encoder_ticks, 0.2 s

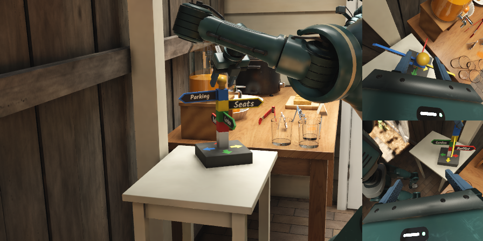R joints 40 61 -9 122 -57 90 -34, 341 -191 342, -1 79 -61, 100 2 0, 110. L joints 115 38 -111 111 -113 58 69, 547 107 268, 64 -16 -75, -24 -97 0, 55. Torso joints 355. Base. Camera -693 1108 529, 81 -54 -24, -56 -82 -3
2504,2738,1949,3433,1396,3069,1662,110,3352,2483,784,3314,767,2707,2835,55,355,0,0,2048

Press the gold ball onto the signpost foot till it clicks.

2504,2739,1949,3434,1396,3069,1662,110,3370,2497,794,3337,783,2723,2833,56,355,0,0,2048
